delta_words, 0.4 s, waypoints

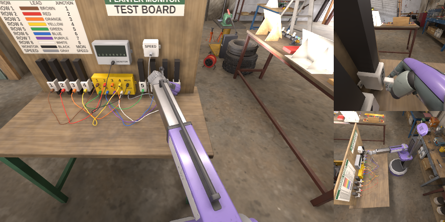R 56 589 854, 4 79 61, 98 9 -18, 0, tips 12 44 120, 15 67 123, 7 33 70, -8 28 64, -17 31 56. Base. Camera 1523, 0 67 74, 100 0 0

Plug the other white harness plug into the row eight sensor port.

R down 1 away 1 tipaway 0t503506498i501492499m500500499r500500499l501500502 B500500500
